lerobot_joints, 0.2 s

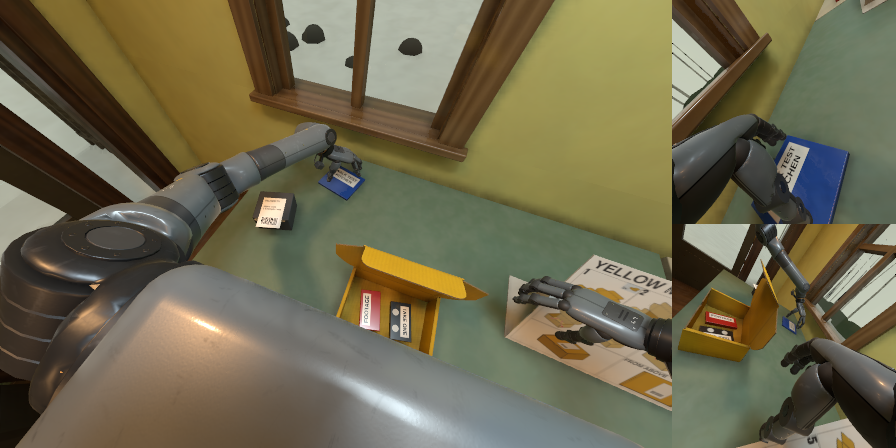R joints -48 65 30 131 108 -58 -60, 333 -359 188, 7 12 -99, 49 86 14, 82, tips 17 -2 124, 28 96 124, 6 96 124, -17 96 121. L joints 41 38 -45 64 82 -47 -40, 669 204 49, 1 -3 -100, -61 79 -4, 96, tips 17 13 122, 29 -103 125, 6 -107 125, -18 -107 121. Torso joints 736. Base. Head 21 60. Camera 113 23 694, 46 18 -87, 36 -93 0
{"right_j1.pos": -48.0, "right_j2.pos": 64.8, "right_j3.pos": 30.5, "right_j4.pos": 130.7, "right_j5.pos": 108.2, "right_j6.pos": -58.4, "right_j7.pos": -60.3, "right_grip.pos": 86, "right_thumb_x.pos": 16.7, "right_thumb_y.pos": -2.5, "right_thumb_z.pos": 123.6, "right_index_x.pos": 28.1, "right_index_y.pos": 96.3, "right_index_z.pos": 124.4, "right_middle_x.pos": 5.6, "right_middle_y.pos": 96.0, "right_middle_z.pos": 124.5, "right_ring_x.pos": -17.0, "right_ring_y.pos": 96.3, "right_ring_z.pos": 121.3, "left_j1.pos": 41.2, "left_j2.pos": 38.4, "left_j3.pos": -44.6, "left_j4.pos": 63.9, "left_j5.pos": 81.9, "left_j6.pos": -46.9, "left_j7.pos": -40.3, "left_grip.pos": 100, "left_thumb_x.pos": 16.9, "left_thumb_y.pos": 12.6, "left_thumb_z.pos": 121.7, "left_index_x.pos": 28.7, "left_index_y.pos": -102.8, "left_index_z.pos": 124.5, "left_middle_x.pos": 5.6, "left_middle_y.pos": -106.7, "left_middle_z.pos": 124.8, "left_ring_x.pos": -18.0, "left_ring_y.pos": -107.0, "left_ring_z.pos": 120.9, "t1.pos": 736.2, "forward.pos": 0.0, "left.pos": 0.0, "turn_left.pos": 0.0, "pan.pos": 21.1, "tilt.pos": 60.1}

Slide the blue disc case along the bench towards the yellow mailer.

{"right_j1.pos": -48.0, "right_j2.pos": 64.7, "right_j3.pos": 30.5, "right_j4.pos": 130.7, "right_j5.pos": 108.3, "right_j6.pos": -58.4, "right_j7.pos": -60.4, "right_grip.pos": 86, "right_thumb_x.pos": 17.2, "right_thumb_y.pos": -2.3, "right_thumb_z.pos": 123.8, "right_index_x.pos": 28.2, "right_index_y.pos": 96.1, "right_index_z.pos": 124.4, "right_middle_x.pos": 5.6, "right_middle_y.pos": 96.1, "right_middle_z.pos": 124.5, "right_ring_x.pos": -16.6, "right_ring_y.pos": 96.5, "right_ring_z.pos": 121.3, "left_j1.pos": 41.0, "left_j2.pos": 38.0, "left_j3.pos": -44.7, "left_j4.pos": 63.2, "left_j5.pos": 81.5, "left_j6.pos": -46.0, "left_j7.pos": -40.8, "left_grip.pos": 100, "left_thumb_x.pos": 17.0, "left_thumb_y.pos": 12.8, "left_thumb_z.pos": 121.7, "left_index_x.pos": 28.6, "left_index_y.pos": -106.6, "left_index_z.pos": 123.0, "left_middle_x.pos": 5.6, "left_middle_y.pos": -106.9, "left_middle_z.pos": 124.8, "left_ring_x.pos": -18.4, "left_ring_y.pos": -106.6, "left_ring_z.pos": 121.0, "t1.pos": 736.2, "forward.pos": 0.0, "left.pos": 0.0, "turn_left.pos": 0.0, "pan.pos": 21.1, "tilt.pos": 60.1}
